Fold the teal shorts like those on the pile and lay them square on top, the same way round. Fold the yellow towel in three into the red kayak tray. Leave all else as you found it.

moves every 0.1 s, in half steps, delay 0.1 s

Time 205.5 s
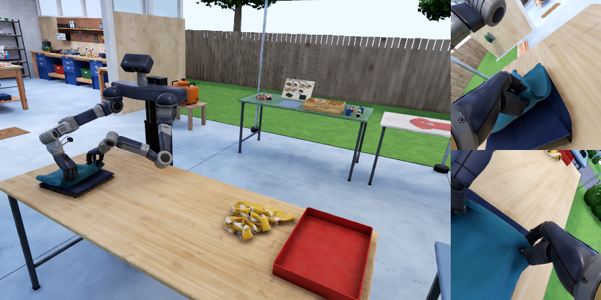C521 R307684595485599506591516462001t521545622i521562626m505559625r487555622l472555609e275635673 L325683638485599506591516463002t511456621i520440626m503438626r488442622l473445609e424670633

R525502491 L525504491502500504500
R521502493499500503500 L523504492
R519504494499500503500 L519506494499500503500
R518506495501500502500 L517508493
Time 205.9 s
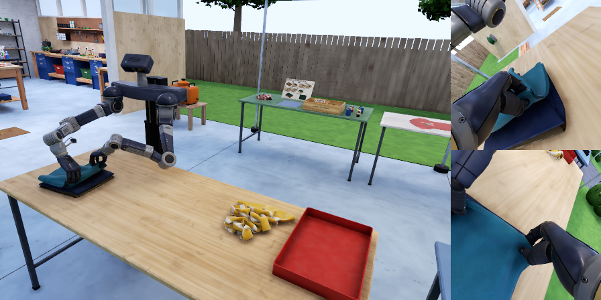C521 R312684592483598507591518462001t521545622i521562626m505559625r487555622l472555609e279634670 L330684636483598507591519463002t511456621i520440626m503438626r488442622l473445609e429672636

R518510495501500502500 L517510493501500502500
R518514495 L516512496
R516516496501500502500 L516516496501500502500
R514518497e512498489 L514520497
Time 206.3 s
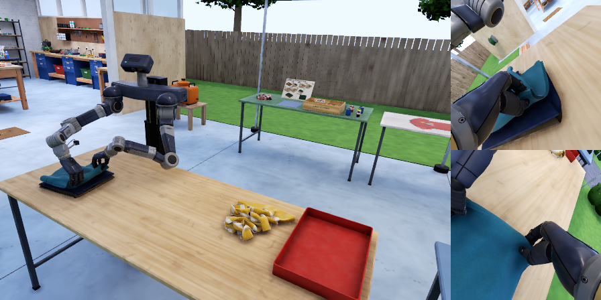C521 R316687591482598507591519463001t521545622i521562626m505559625r487555622l472555609e282635668 L334687634481598508591520463002t511456621i520440626m503438626r488442622l473445609e432674640

R511518499501500502500 L511520496
R506510499 L506512499500500500500
hold
hold
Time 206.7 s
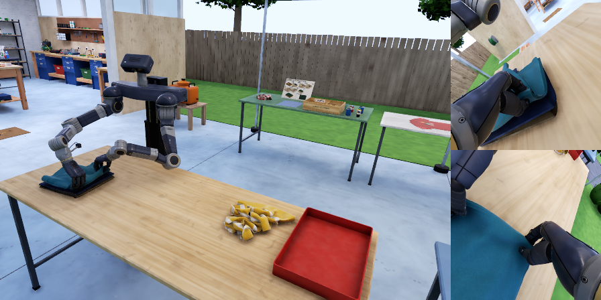C521 R318690590481598508591521463001t521545622i521562626m505559625r487555622l472555609e283635666 L336691633481598508590521463002t511456621i520440626m503438626r488442622l473445609e433677643

hold
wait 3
L504500500
R504500503 L508500498e508496498
L508500498
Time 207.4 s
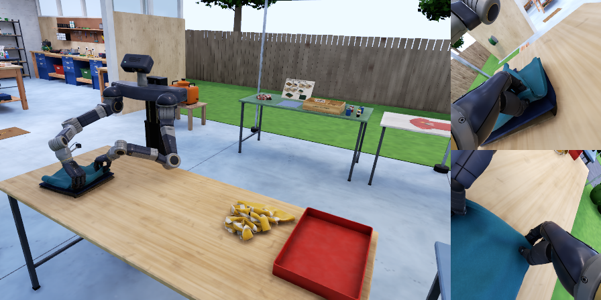C521 R318691590481598508591521463001t521545622i521562626m505559625r487555622l472555609e284635666 L336691633481598508590521463002t511456621i520440626m503438626r488442622l473445609e433677643

R504500500 L508500498
R504500500 L508498498
R504498500 L508500498r500505498
R504498500t499525487i499478492m500490496r500499500l500501500 L508500498t508474486i500521491m502512495r500504498l500499500
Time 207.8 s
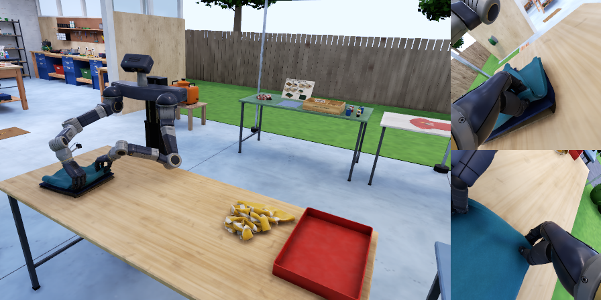C521 R318691590481598508591521463001t521545622i521562626m505559625r487555622l472555609e284635666 L337691633481598508590521463002t511456621i520440626m503438626r488442622l473445609e435676643

R505498502t496505498i500489497m499497499r500504500l500506500 L506500499t505494498i500508497m502505498r500499499l500495500
R507498501t494490502i500497499m499501500r500506500 L506498499t504509502i500500499m501501499r500497500l500494500
R506500499t494488502i500499499m499502500r501506499l500507500 L506498499t503512502i498498499m500500499r500496500l500494500
R504498500t494486502i500502499m500504500r501506499l500506500 L507498501t503513502i499496500m500497500r500494500l500493500
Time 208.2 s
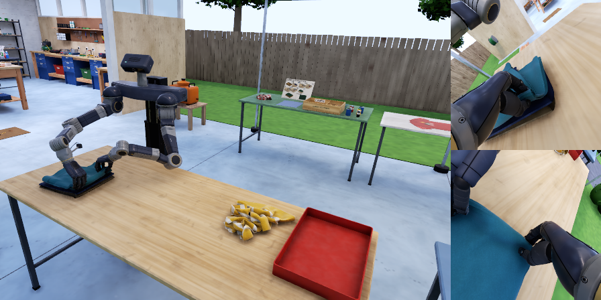C521 R319691589481598508591521463005t520540623i521562626m504560626r487559622l472560609e284635666 L339691632481598508590521463006t513460623i521440626m504439626r487440621l473441609e435676644

R504498500t495490501m500504500 L507498501t501511501i500495500m500497500r500496500
R506498499t497489500i500506500m500505500r500505500l500505500 L504498500t500508500i500495500m500495500r500496500l500494500
R506496499i500504500l500504500 L504498500t499503500m500496500r500497500l500496500
R504496500t500494500i500505500m500504500r500505500l500506500 L504498500t499502500i500496500m500496500r500495500l500495500
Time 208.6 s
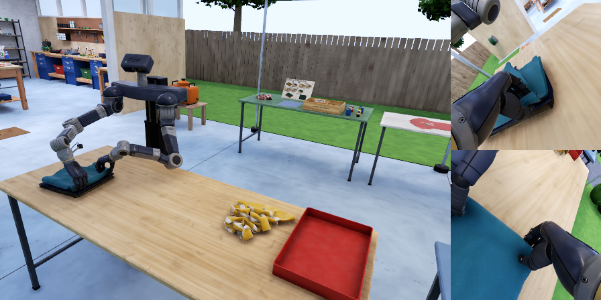C521 R320691589481598508591521463024t513526625i521564625m504565626r488565621l472566609e285635665 L340691632481598508590521463025t516474624i521435625m504435625r487435621l473433610e436677644

R504498500t502499500i500504500m500504500r500504500l500505500 L504498500t500502500i500495500m500496500r500495500l500495500
R507498501t502500500i500505500m500505500r500505500l500505500 L504498500t500503500i500495500m500496500r500495500l500495500
R509496500t502499500i500504500m500504500r500504500l500504500 L504498500t500503500m500497500l500496500
R508496498t501497500i500504500m500505500r500505500l500505500 L505498502t500504500i500496500m500496500r500496500l500495500
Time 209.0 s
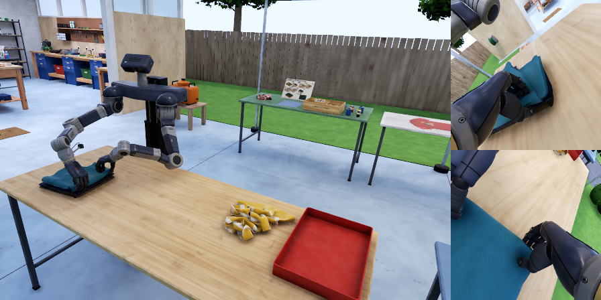C521 R322690588481598508591521463034t514521624i521570625m504570626r488571621l472573609e286634665 L341690631481598508590521463033t515477624i521429625m504429625r487429621l473427610e436677644

R508496498i500503500
R509496500t500495500i500505500m500505500r500505500l500505500 L503498501t500505500i500495500m500495500r500495500l500495500
R509496500 L504498500m500496500
hold
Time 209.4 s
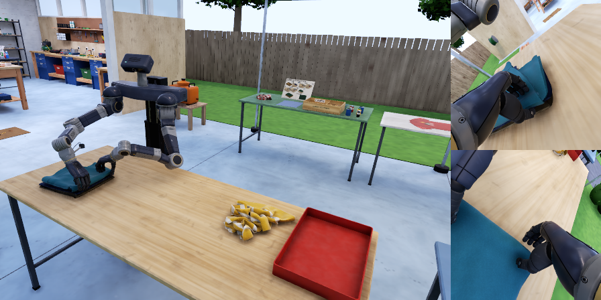C521 R323690587481598508591521463042t515518624i521575625m504576626r488576621l472578610e287634664 L342690631481598508590521463041t515481624i521425625m504425625r487424621l473422610e437677645

Rt500499500
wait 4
L499498503
hold
R499498503
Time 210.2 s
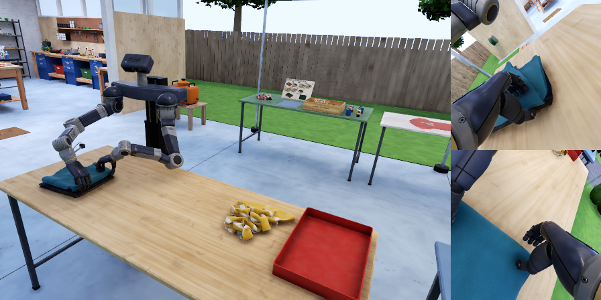C521 R324689587481598508591521463047t515516624i521578625m504578626r488578621l472580610e288634663 L342690631481598508590521463046t515484624i521422625m504422625r487422621l473420610e437677645

L499500503
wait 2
R502462504496506497500t500498500i500502500m500502500r500502500l500502500 L503462501499496498500t500503500i500497500m500498500r500497500l500498500
R504428503494514494500t500497500i500503500m500503500r500503500l500503500 L504428500497490495500m500497500l500497500
R498428505496522493500 L507432501496486493500t500503500r500497500
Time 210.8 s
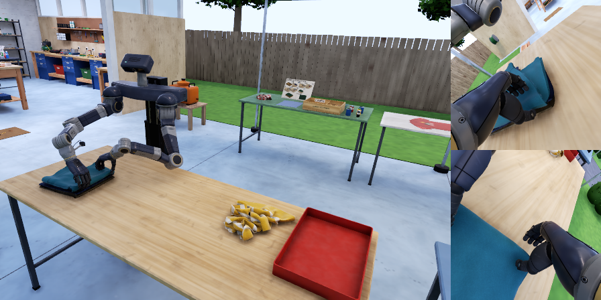C521 R324684587483598507590519460049t515515624i521579625m504579626r488579621l472582610e286633664 L342684631481598507591520465049t515485624i521421625m504421625r487421621l473418610e437676643

R492446514497528495500r500502500e467482518 L512450500499484494500i500498500m500498500
R481454524496532497500i500501500 L514460497499482494500i500499500
R473458533496532497500t500499500i500501500m500501500l500501500 L518466495499482494500t500501500i500499500m500499500r500499500l500499500
R467464543497532495500 L520470496500482496500e511486487
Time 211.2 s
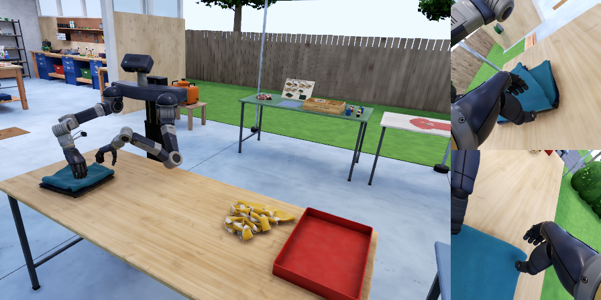C521 R321672590487599507579515441053t515513624i521581625m504581626r488582621l472583610e278629669 L345674630486599504596515477053t515487624i521419625m504419625r487419621l473417610e436671637

R462468551497534495500t500499500i500501500m500501500r500501500l500501500 L524474494500482496500t500502500i500499500m500499500r500499500
R457470555498534496500t500499500 L527478494499482494500
R455474559498532496500t500499500i500501500m500501500r500502500l500501500 L528478494499482494500i500499500m500499500r500499500l500499500
R455478559495532496500t500499500e458502569 L527480492499482494500
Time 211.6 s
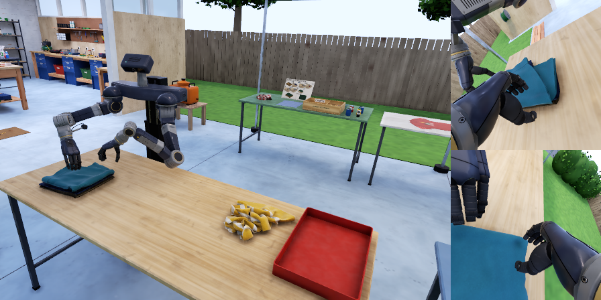C521 R313665601492599507562510422055t515512624i521582625m504582626r488582621l472585610e267630682 L350668628489599502599511490056t515489624i521418625m504418625r487418621l473416610e439669635

R457482558496532497500t500499500i500501500m500501500 L529482491499482494500i500499500m500499500r500499500
R461484558498532496500 L532482492500480496500
R466486558498532496500t500499500i500501500m500501500l500501500 L532484492501478497500t500501500i500499500m500499500r500499500l500499500
R467490559497532499500 L533486489500478496500
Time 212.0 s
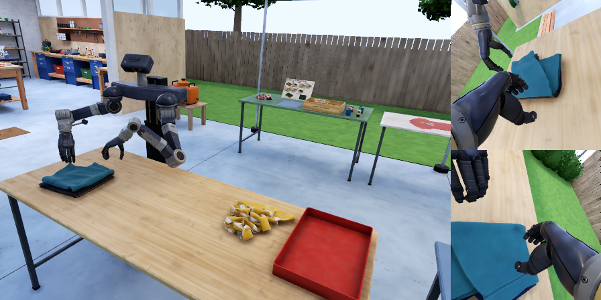C521 R303661614497600505541506409057t515511624i521583625m504583626r488584621l472585610e258631698 L357664626493600500600507505057t515489624i521417625m504417625r487417621l473415610e442668634

R465490560498534501500t500499500i500501500m500501500r500501500e482500567 L534484488500478496500t500502500i500499500m500499500r500499500
R464490563498534501500t500499500e486498567 L537484489501476497500
R466492567498532501500t500499500i500501500m500501500r500501500l500501500e490504569 L539486488501476497500i500499500m500499500r500499500l500499500
R467492568497532499500t500499500e496508571 L541488487501478497500
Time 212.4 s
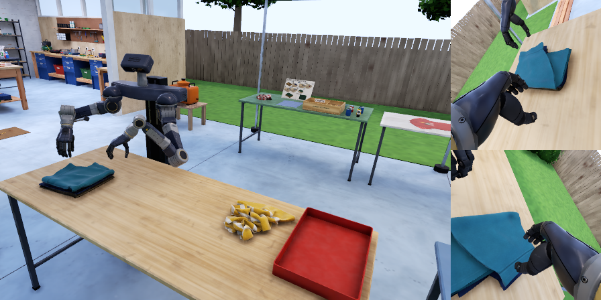C521 R295659627498600504516504401059t515510624i521584625m504584626r488584621l472586610e254632713 L365661623495600499597505523059t515490624i521416625m504416625r487416621l473414610e445667635

R466492571497532499500t500499500i500501500m500501500r500501500e500508575 L542488486501476497500i500499500m500499500r500499500
R465494574498532501500e504506578 L546490484502476495500
R464496577498534501500t500499500i500501500m501501500r500501500l500501500 L546490484502476495500t500501500i500499500m500499500r500499500l500499500e535484501
R465496578497534499500 L549492485501476497500e548476504
